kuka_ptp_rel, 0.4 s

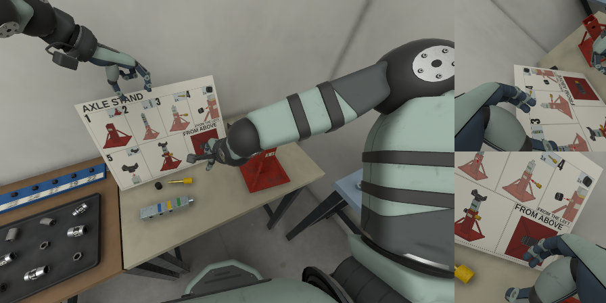R joints 133 18 63 126 55 15 28, 454 -8 118, 3 33 -94, 100 -9 0, 42, tips 13 12 105, 20 66 105, 5 66 105, -8 34 56. L joints 148 25 38 73 27 -57 -67, 561 154 312, -1 0 -100, -57 82 0, 53, tips 13 -6 105, 20 -72 105, 5 -72 105, -9 -34 56. Torso joints 624. Base. Camera 130 -13 552, 62 -11 -77, -17 -99 0

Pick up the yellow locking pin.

R: PTP_REL {A1 -7.42, A2 -10.65, A3 -0.84, A4 -5.45, A5 0.43, A6 6.37, A7 4.80}
R: GRIP(42.2)
L: PTP_REL {A1 -4.31, A2 -2.98, A3 -1.65, A4 -10.50, A5 -7.56, A6 -14.88, A7 -9.46}
L: GRIP(54.1)
